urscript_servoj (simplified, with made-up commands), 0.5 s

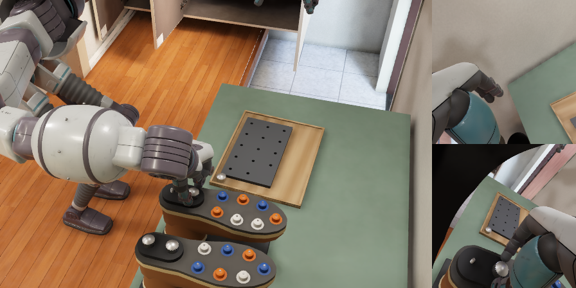R joints 149 77 -103 73 129 -93 -79, 676 -614 199, 2 0 -100, 18 98 0, 17, tips 21 32 153, 23 84 155, 8 54 92. L joints 142 27 -76 100 72 -97 70, 760 -24 346, 0 0 -100, -100 0 0, 119, tips 22 14 152, 30 -130 154, 6 -130 154. Torso joints 268. Base. Camera 922 -1332 1052, -19 70 -69, 97 26 0
right: servoj([2.5997, 1.3354, -1.7916, 1.2795, 2.2518, -1.6214, -1.3790])
right: rq_move(219)
right: set_thumb([0.021, 0.032, 0.153])
right: set_index([0.023, 0.084, 0.155])
right: set_middle([0.008, 0.054, 0.092])
left: servoj([2.4817, 0.4703, -1.3192, 1.7522, 1.2535, -1.7006, 1.2190])
left: rq_move(0)
left: set_thumb([0.022, 0.014, 0.152])
left: set_index([0.030, -0.130, 0.154])
left: set_middle([0.006, -0.130, 0.154])
set_torso([0.268])
set_base([0.000, 0.000, 0.0000])

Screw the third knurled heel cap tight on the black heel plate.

right: servoj([2.5522, 1.1611, -1.8169, 1.1014, 2.2496, -2.0024, -1.9772])
right: rq_move(242)
right: set_thumb([0.021, 0.039, 0.153])
right: set_index([0.024, 0.076, 0.155])
right: set_middle([0.009, 0.054, 0.092])
left: servoj([2.4809, 0.4694, -1.3195, 1.7529, 1.2536, -1.7007, 1.2206])
set_base([0.000, 0.000, 0.0002])
